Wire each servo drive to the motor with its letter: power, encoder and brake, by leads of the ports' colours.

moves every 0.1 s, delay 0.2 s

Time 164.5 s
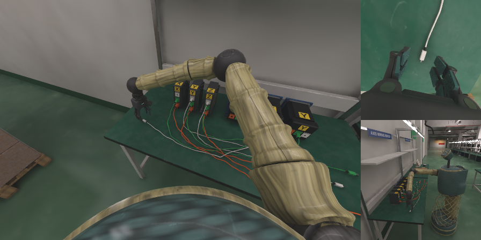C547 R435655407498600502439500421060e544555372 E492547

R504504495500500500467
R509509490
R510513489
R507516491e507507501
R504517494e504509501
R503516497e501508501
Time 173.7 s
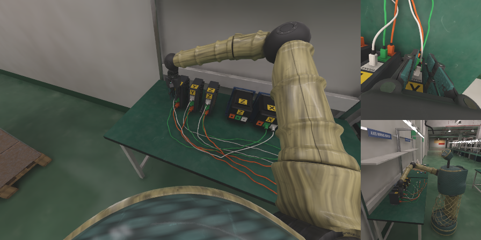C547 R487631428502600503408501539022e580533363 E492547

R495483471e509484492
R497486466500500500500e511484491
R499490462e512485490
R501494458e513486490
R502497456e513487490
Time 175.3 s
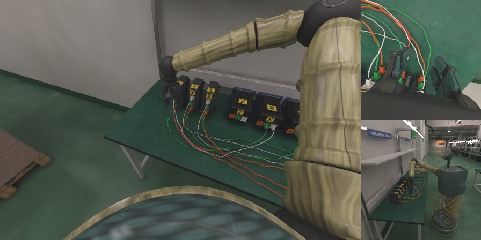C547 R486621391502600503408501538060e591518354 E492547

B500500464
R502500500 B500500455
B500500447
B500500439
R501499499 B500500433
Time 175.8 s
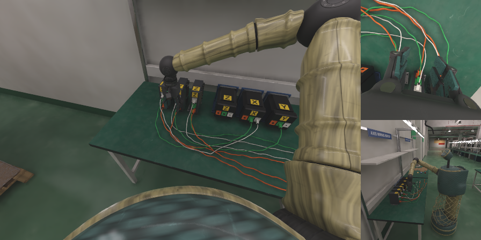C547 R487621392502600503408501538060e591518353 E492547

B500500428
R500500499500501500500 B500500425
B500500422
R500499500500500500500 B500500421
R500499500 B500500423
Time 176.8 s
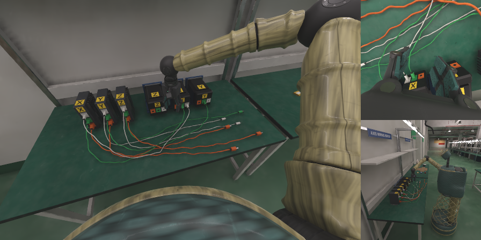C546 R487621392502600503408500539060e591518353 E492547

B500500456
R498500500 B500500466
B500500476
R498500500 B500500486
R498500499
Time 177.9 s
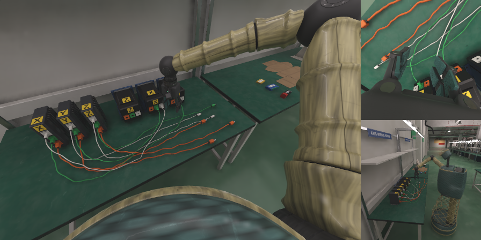C546 R486621391502600503408500539060e591518354 E492547

R535512483500510500500e530501488
R544515478500515500500e538502484
R549518476500518500500e542502481
R551518474500520500500e543503478
R551520474499521500500e544506477
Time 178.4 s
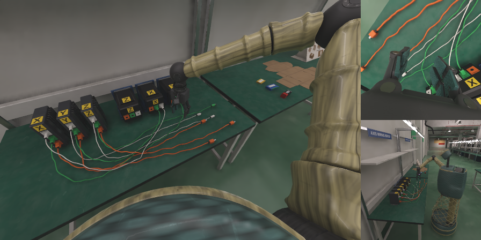C547 R503627383502600503416500554060e608518346 E492547

R551522474499521500500e543509476
R549526476499520500500e540512477
R546530476500520500500e536517479
R541533479500518499500e532518483
R535532483499515499500e525519487
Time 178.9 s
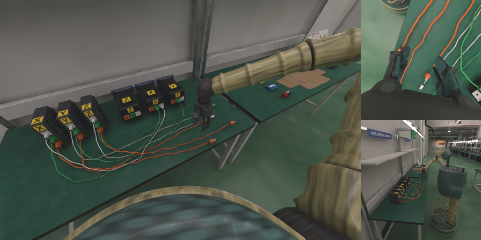C546 R531640369501600502444499583060e631524333 E492547

R524526488499510499500
R515517492500504500500
R507508496
hold
R499500500500500499500
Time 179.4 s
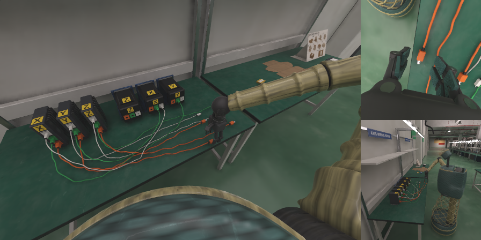C547 R546654362502600501461500592060e641532328 E492547

hold
hold
R499499500
hold
hold
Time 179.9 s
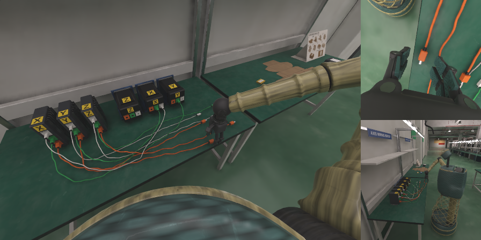C546 R546654362502600501461500592060e640531328 E492547

R490501499500500500473
R481503498
R476504498500501500500e478499519
R476505498e480501518
R482510498e482504517
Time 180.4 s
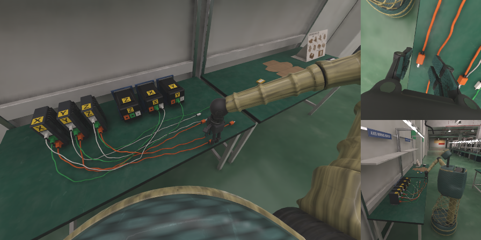C547 R540655361502600501461500592032e634530334 E492547

R489515499e487507514
R495518499e493509510
R499517499
R501510496
R503502493
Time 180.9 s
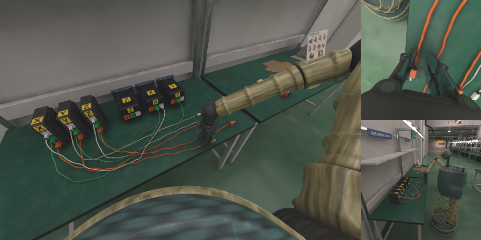C547 R534663361502600501462500592033e627534341 E492547

R506500496
R509500502
R511500505
R511500504
R506502502
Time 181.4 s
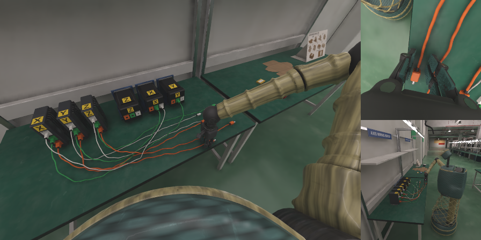C547 R537664360502600501462500592033e630534339 E492547

R501503501
R501503500
R501503500500501499490
R501503500500501499490e499504502
R500503500500500499469
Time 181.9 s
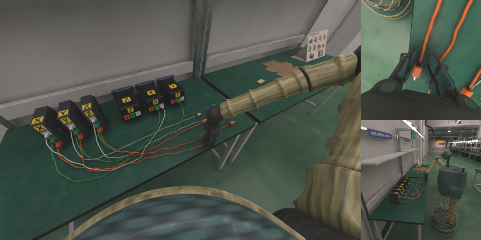C546 R539664361502600501462500592033e632534338 E492547

R500503499
hold
hold
hold
hold
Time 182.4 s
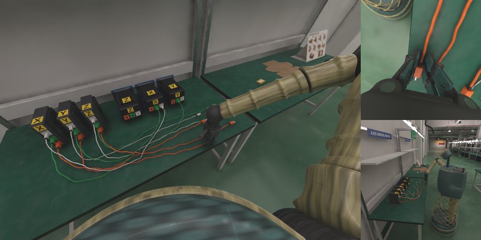C546 R539664361502600501462500593017e632535338 E492547

R496492501
R491480503
R484466506e493482498
R477459509e490480499
R469462513e480479506
R463471516500498500500e471482513
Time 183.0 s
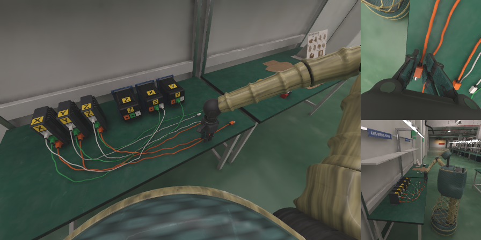C546 R533651364503600501462500593017e628528337 E492547

R459482518500491500500e466489519
R459491518500484501500e464497521
R461496517500477501500e468502520
R464499516500472501500e471505518
R465500515500470501500e473507517
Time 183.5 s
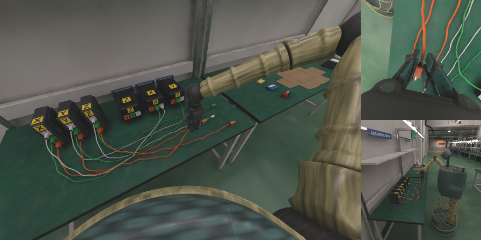C546 R512642373503600501442501581017e610522347 E492547

R465499515501470501500e474508516
R466500515501471501500e474509516
R466500515500471500500e475509515
R466500515500470500500e474510514
R466501515500470501500e474511513
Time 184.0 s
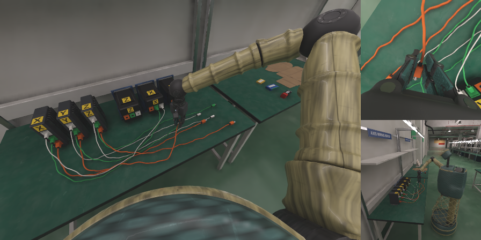C546 R492642382501600502407500537017e595527356 E492547

R466500515500471501500e475511512
R466500515501471500500e474512512
R466500515501470500500e474514512
R466500515500471501500
R464502517500475501500
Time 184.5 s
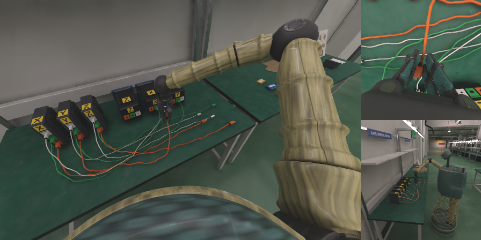C547 R473642390500600502402500481017e580534364 E492547

R465505520501481500500e468515510
R471511521501489500500
R480516521
R489518516
R495517511
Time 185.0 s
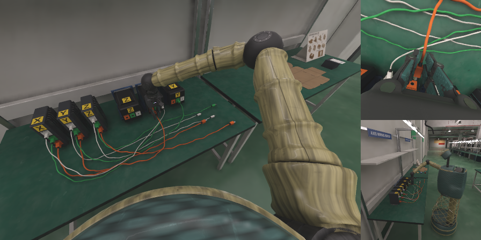C547 R457647401499600501412500452017e564542369 E492547

R497510507e495511503
R497502506e498508502
R498499505e497503501
R498500503e498500500
hold
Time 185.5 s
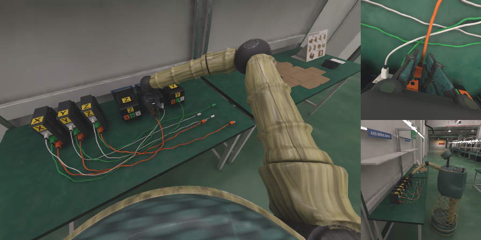C547 R454651405499600502412500453017e561546370 E492547

R500500500
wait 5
R501500500
hold
hold
hold
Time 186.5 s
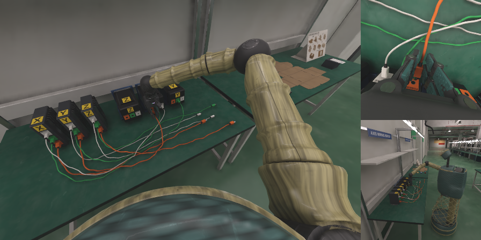C547 R455651406499600502412500453017e561546370 E492547

R500500501
R500500503
R499501505
R498501505
R498500505
R497499505
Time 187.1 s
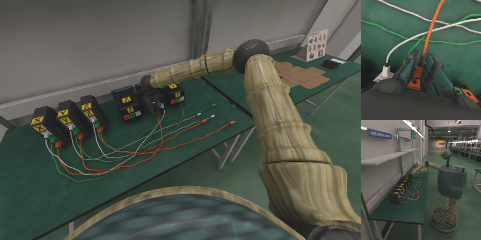C547 R454652408499600502412500453017e560547370 E492547

R497499505
R497500505
R497500505
R497499505
R498499506
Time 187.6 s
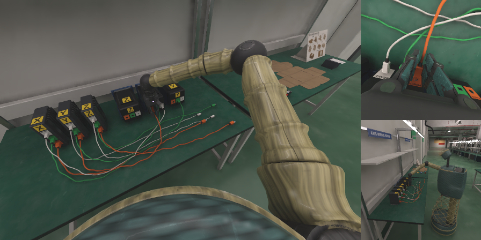C546 R453652410499600502412500452017e558548371 E492547

R497500507
R497500507
R497499508
R496500510
R496500510e498505501
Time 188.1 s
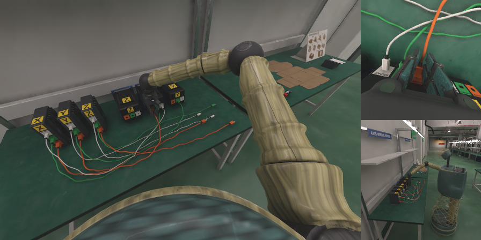C546 R451652412499600501412500452017e555548371 E492547

R496499510
R495499512
R499501501500500500500
R500501502502500501500
hold
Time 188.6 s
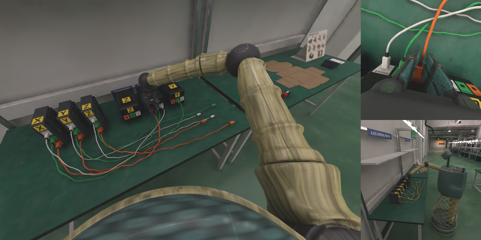C546 R451652413500600499412500452017e555550371 E492547

R500500502
R499500502
hold
hold
R501499501
R501499500
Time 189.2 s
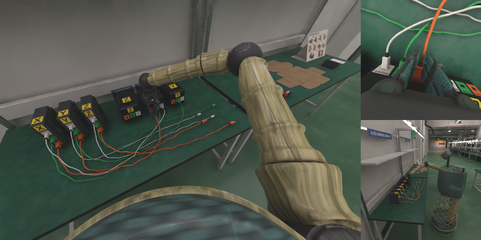C546 R451652413499600501412500452017e555549371 E492547

R502499500
hold
R501499499501501500500
hold
hold
R501499500
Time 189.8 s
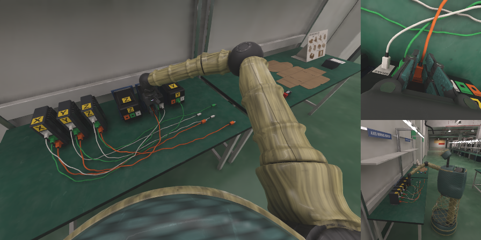C547 R452652413499600501412500453017e556549371 E492547

R500499500500500500510
hold
hold
R500500500
hold
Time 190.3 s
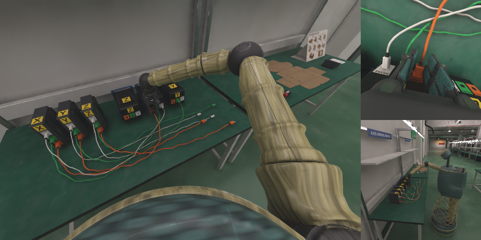C547 R451652413499600501412500453028e556549371 E492547

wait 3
R503490493
R509480487500501500532e515485496
R519473484e526481494
R530473484500504500500e534480492
R543478491500513500500e543480489
R555486497500521500500e548483487
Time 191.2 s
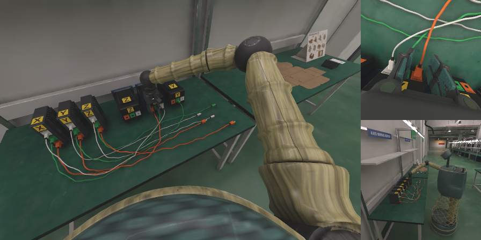C546 R458643407499600502411500454060e566540368 E492547

R562494502499527500500e550486485
R564498506499530500500e549490484
R564500508499531500500e547493483
R564500508500531499500e546494481
R564500508500531499500e544495480
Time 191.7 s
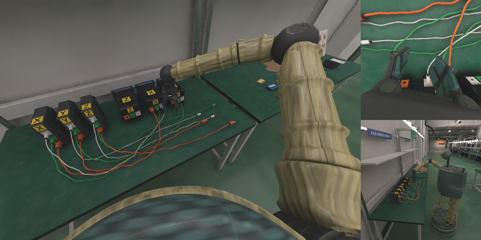C547 R489638407499600503400499498060e593533359 E492547

R563500507500531499500e542496479
R563501507500531499500e541497478
R563504507500531499500e539500478
R562510508500531500500e535504480
R559517507500530500500e531508482
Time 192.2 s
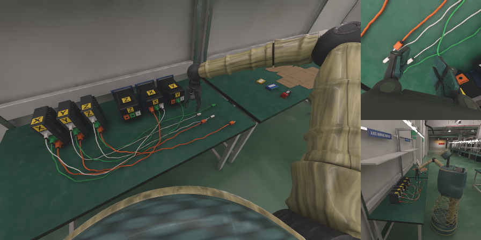C547 R524639412501600503417499555060e617532347 E492547

R552525506500526499500e524512487
R542530505500521499500e517513492
R529526503500512499500e510512497
R518518502500504499500
R508509500
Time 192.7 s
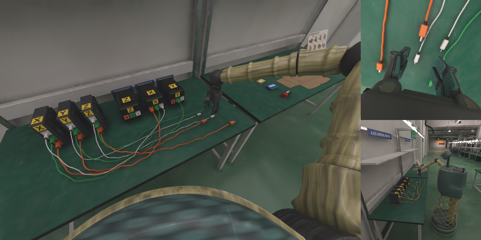C547 R553651415502600501452500588060e630538341 E492547

R501502500500500500500
hold
hold
hold
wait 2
R499499499
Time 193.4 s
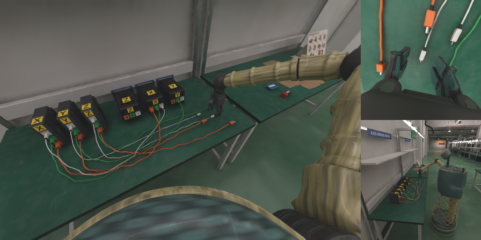C547 R556654415502600501454500589060e630539341 E492547

hold
R499499500
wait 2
R493505498500501500467
R487510496
R486514496500501499500
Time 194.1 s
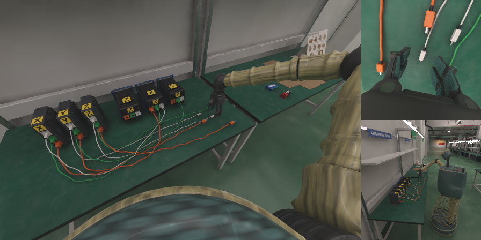C546 R555655415502600501454500589058e629539341 E492547

R489515497500502500500e492507508
R493516497e496509506
R497515498e497508505
R498511499e497505504
R498507499e498503502
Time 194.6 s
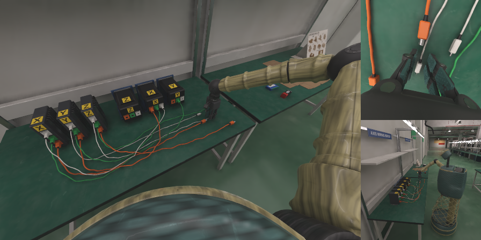C547 R550663414502600501456500590027e625542345 E492547

Re499502501
R499503499500500499490
R499503499500500499490
R500503499500500500490
R500503499500500500483
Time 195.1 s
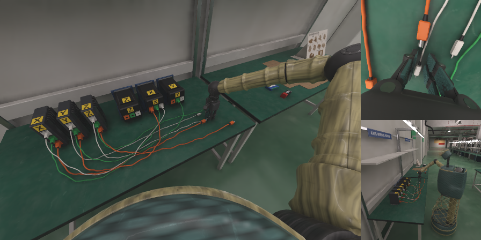C546 R549664414503600501456500590016e625542346 E492547

hold
hold
hold
hold
R496492499
R491479497500499500500
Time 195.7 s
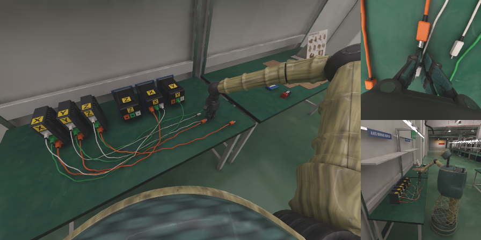C546 R549664414502600501456500590011e625543346 E492547

R482463495500495500500e498484496
R474455494500490500500e495481497
R463460491500483500500e487481502
R453470489499477500500e479487509
R445483488499474499500e471491515
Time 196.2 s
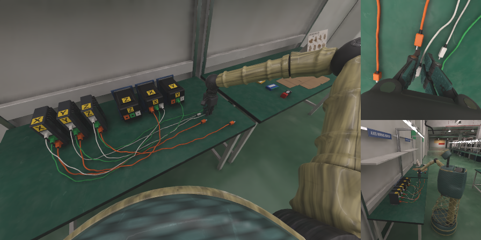C546 R540648411502600502446499584011e622534345 E492547

R441492486500473500500e465495519
R439498485500473500500e462498520
R439500485500473500500e460501520
R438500486500472501500e459503519
R438500486500472501500e458503518
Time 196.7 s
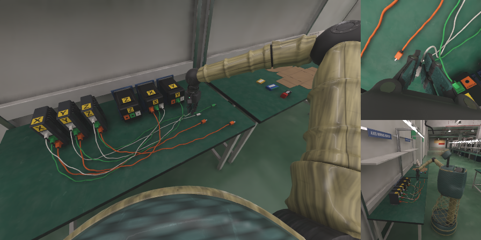C546 R509642404502600502412501547011e602531355 E492547

R439500485500473501500e456505517
R439500485500473501500e456506515
R439500485500473501500e454508514
R439499486500473501500e453508512
R439500485500473500500e453508510
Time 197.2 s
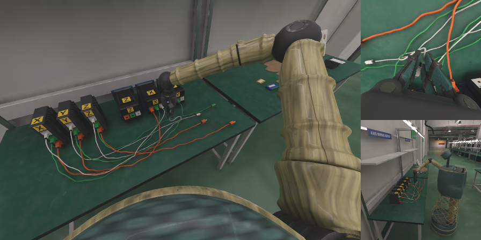C546 R475642396500600503400500496011e577533364 E492547

R440501486501475500500e452511509
R445502490501483501500e454510506
R453505496500491501500e459510504
R467511505500496501500e469514504
R480517513e479516504
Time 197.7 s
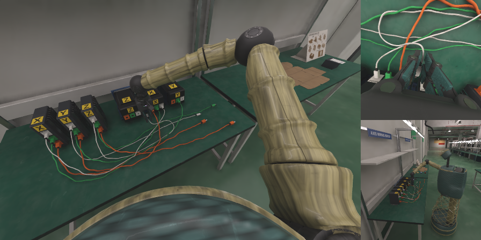C546 R443642389499600503411501455011e551539368 E492547

R490519515e488515503
R495517511e491514503
R497510508
R498503506
R498500504
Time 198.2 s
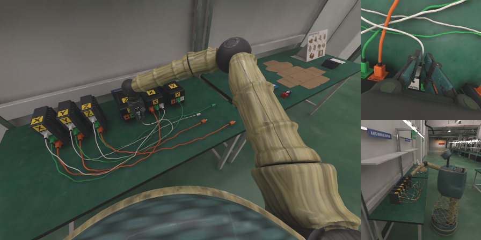C547 R434651395499600503412500453011e543546370 E492547

R498499503
R499500502
hold
hold
hold
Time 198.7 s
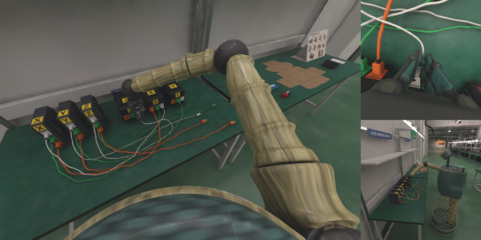C546 R433652397498600503412500453011e542547370 E492547

hold
hold
hold
R501500500
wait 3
R499499500
R498498501
R498498503
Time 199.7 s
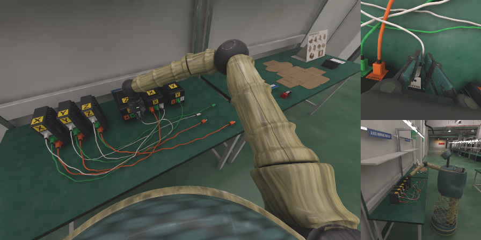C547 R433651397498600503411500453011e542547370 E492547

R498500504
R497500505
R497500505
R497500505
R498500505
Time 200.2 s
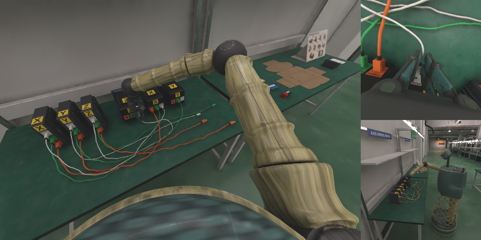C547 R432651399499600503412500453011e541547370 E492547

R497499506
R497499508
R496500509e499506501
R495500510e498506501
R495500511
